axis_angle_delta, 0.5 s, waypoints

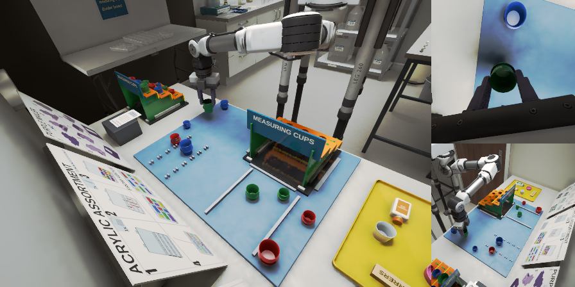R 562 -309 100, 0 0 -100, -33 94 0, 43. Base. Camera 1145 234 554, -56 -51 -66, -61 79 -9

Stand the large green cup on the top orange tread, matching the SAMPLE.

position: -0.6 2.6 3.1; rotation: 0.01 0.02 -1.00 2.8; gripper: 3.9
base: 0.0 0.0 0.0
